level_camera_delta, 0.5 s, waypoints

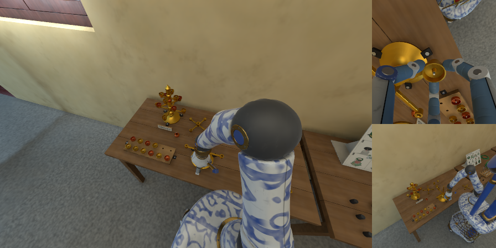R 74 707 277, 1 100 0, -98 1 -21, 32, tips 0 -25 147, 21 12 147, -20 12 146. Base. Camera 828, 0 78 63, 100 0 0

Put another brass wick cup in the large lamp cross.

R500496500501500500506t500497500i502502500m497502500 B500501500
